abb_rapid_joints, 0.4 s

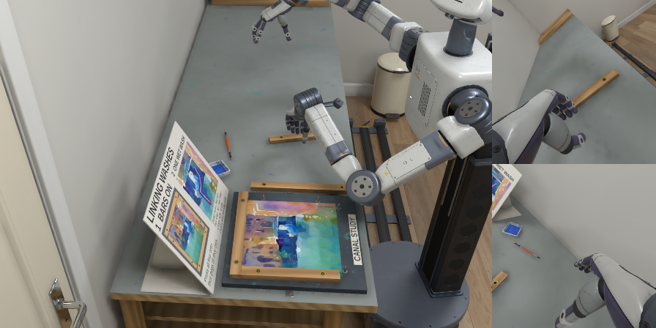R joints 94 79 -66 105 -98 83 -155, 519 -422 1140, 0 0 -100, 100 0 0, 96, tips 15 -12 123, 21 106 124, 4 106 125, -13 107 122, -28 104 102. L joints 51 2 -56 94 60 -82 -18, 449 -148 909, 0 0 -100, -2 100 0, 41, tips 15 -19 124, 21 -75 125, 4 -74 126, -13 -75 122, -27 -77 109. Torso joints 677. Base. Camera 788 1311 1934, -8 -79 -61, -99 10 -1
T_ROB_R: MoveAbsJ [93.6,78.7,-65.9,104.9,-98.3,83.3,-154.6], vmax, fine, tool0;
T_ROB_R: g_MoveTo 96.0;
T_ROB_R: Set_thumb [15.0,-12.0,123.1];
T_ROB_R: Set_index [21.1,105.6,124.2];
T_ROB_R: Set_middle [4.0,106.3,125.3];
T_ROB_R: Set_ring [-12.5,106.7,121.6];
T_ROB_R: Set_little [-28.1,104.4,102.2];
T_ROB_L: MoveAbsJ [51.1,2.4,-56.1,93.6,60.1,-81.9,-18.3], vmax, fine, tool0;
T_ROB_L: g_MoveTo 40.6;
T_ROB_L: Set_thumb [15.0,-18.7,124.2];
T_ROB_L: Set_index [20.6,-74.5,125.4];
T_ROB_L: Set_middle [3.9,-74.0,125.5];
T_ROB_L: Set_ring [-12.6,-74.7,121.6];
T_ROB_L: Set_little [-27.3,-76.5,109.3];
Set_torso [676.5];
Set_base [0.0,0.0,0.0];

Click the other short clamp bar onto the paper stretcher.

T_ROB_R: MoveAbsJ [93.8,78.6,-65.8,104.9,-98.2,83.4,-154.6], vmax, fine, tool0;
T_ROB_R: Set_thumb [14.9,-12.0,123.1];
T_ROB_L: MoveAbsJ [59.8,-6.9,-70.8,83.6,60.3,-70.0,-7.1], vmax, fine, tool0;
T_ROB_L: g_MoveTo 41.0;
T_ROB_L: Set_thumb [14.9,-18.3,124.1];
T_ROB_L: Set_index [20.6,-74.6,125.5];
T_ROB_L: Set_ring [-12.6,-74.8,121.6];
T_ROB_L: Set_little [-27.6,-75.9,109.2];
Set_torso [675.4];
Set_base [0.0,0.1,0.0];
